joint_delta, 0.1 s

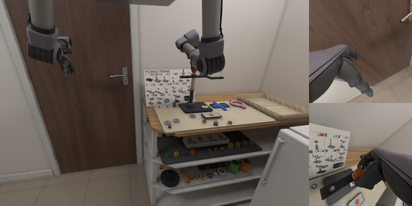R joints 2 14 108 -16 -87 52, 454 -418 307, 0 0 -100, 62 -79 0, 34, tips 13 21 124, 22 69 126, 5 71 126, -12 43 56, -28 41 50. L joints 21 21 79 22 -64 -4, 592 425 272, 0 0 -100, -100 0 0, 96, tips 15 12 123, 26 -105 124, 5 -106 125, -16 -106 122, -40 -102 103. Torso joints 788. Base. Camera -480 37 471, 91 -17 -38, -19 -98 1

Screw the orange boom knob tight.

R500502503502495500502t500498500i500502500m500503500r500500499l500500500 B500500500
